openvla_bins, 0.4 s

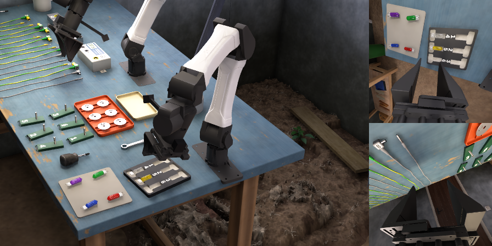R -402 -232 2120, -47 88 10, 43 33 -84, 75. L -88 77 1663, -38 75 53, 82 0 58, 42. Camera 1087, 3 -84 -54

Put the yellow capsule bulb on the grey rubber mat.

128 128 128 128 128 128 255 121 136 136 100 176 150 100
